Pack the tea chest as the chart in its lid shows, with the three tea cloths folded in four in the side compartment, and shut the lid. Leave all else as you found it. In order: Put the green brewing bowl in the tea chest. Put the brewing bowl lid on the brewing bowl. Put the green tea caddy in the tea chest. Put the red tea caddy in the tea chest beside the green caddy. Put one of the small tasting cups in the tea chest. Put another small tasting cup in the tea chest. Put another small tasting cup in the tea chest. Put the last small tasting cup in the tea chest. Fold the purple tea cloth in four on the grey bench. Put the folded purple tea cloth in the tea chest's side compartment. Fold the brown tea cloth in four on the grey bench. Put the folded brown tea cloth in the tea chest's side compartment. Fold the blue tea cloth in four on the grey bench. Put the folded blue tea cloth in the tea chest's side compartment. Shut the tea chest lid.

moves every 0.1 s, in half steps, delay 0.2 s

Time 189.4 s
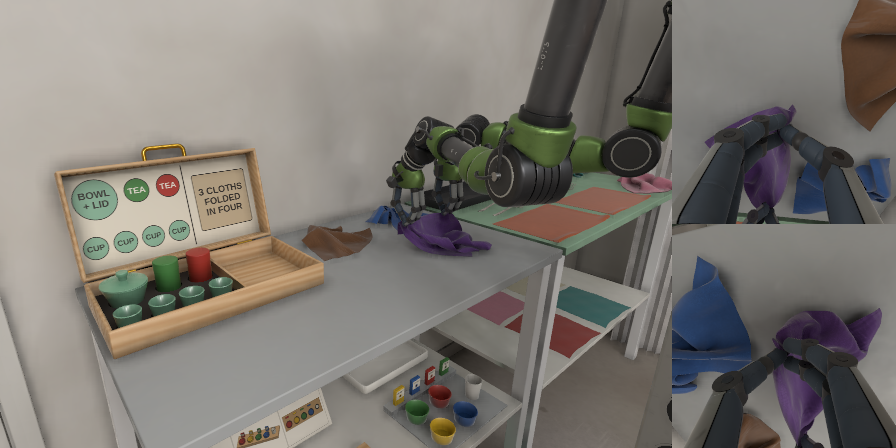C519 R577588539501600501555500417000t500494645i512508646m488506647e657540474 L545587513500600500431500572000t500504645i512494646m488493647e578539416

R492424490 L492424490
R492422490 L492424490
R491422492 L492424490
R494424491 L492424490
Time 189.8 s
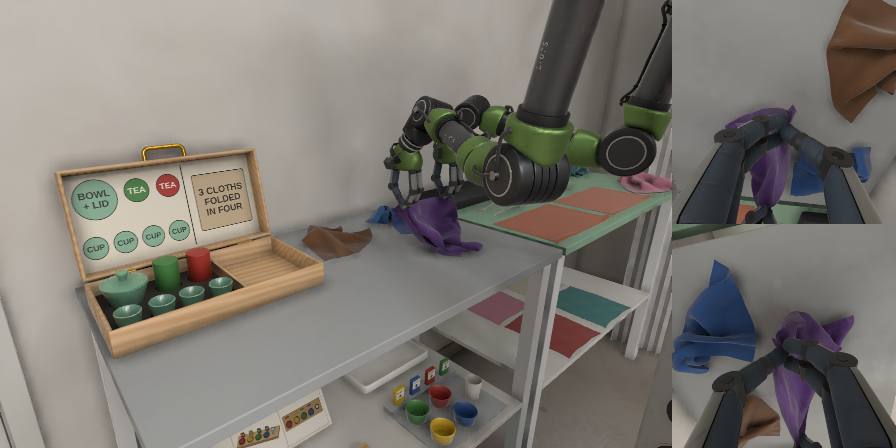C519 R576577537501600500555500417000t500494645i512508646m488506647e656539475 L543577512500600500431500572000t500504645i512494646m488493647e577539417

R494424491 L492424490
R492424490 L492424490
R491424492 L492424490
R492424490 L491424492
